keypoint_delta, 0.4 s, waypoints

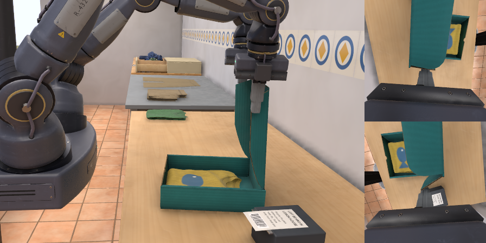R 177 169 820, 1 99 17, 100 0 -3, 0. L 191 171 1100, -1 98 -17, -100 0 3, 0. Base. Camera 458, 1 25 97, 100 -3 0

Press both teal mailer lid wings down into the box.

R494500514501500500501500500 L499500493501499499501499499 B500500500
